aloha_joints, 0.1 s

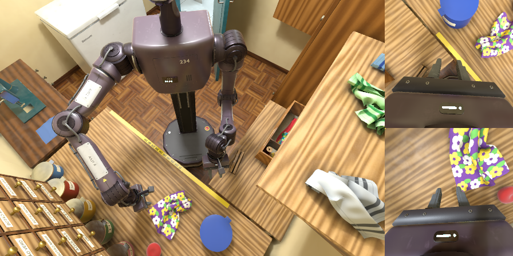R joints 82 37 -107 69 -60 9 15, 567 -224 927, 2 17 -98, 94 32 8, 36. L joints 3 3 -12 115 -38 -93 49, 501 121 1014, 44 0 -90, 0 -100 0, 37. Torso joints 861. Base. Camera 641 30 1879, -42 1 -91, 10 99 -4
[0.061, 0.053, -0.201, 2.008, -0.655, -1.621, 0.856, 0.33, 1.428, 0.643, -1.869, 1.211, -1.050, 0.153, 0.269, 0.33, 0.861, 0.000, 0.000, 0.000]

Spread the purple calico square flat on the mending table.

[0.060, 0.053, -0.201, 2.009, -0.655, -1.622, 0.856, 0.33, 1.406, 0.520, -1.911, 1.026, -1.049, 0.205, 0.172, 0.33, 0.861, 0.000, 0.000, 0.000]
